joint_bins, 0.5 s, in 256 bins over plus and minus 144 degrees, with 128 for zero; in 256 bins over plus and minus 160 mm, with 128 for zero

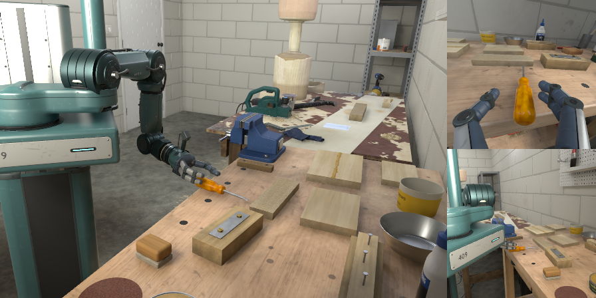R joints -84 -59 83 101 -70 78 -93, 59 414 36, 83 52 -19, 55 -83 13, 58, tips 0 -41 121, 10 32 123, -10 32 123. Torso joints 746. Camera 890 145 417, -88 33 -33, 34 94 3

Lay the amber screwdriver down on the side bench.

136 124 98 147 129 112 123 122 128 131 129 128 128 128 128 128 128 128
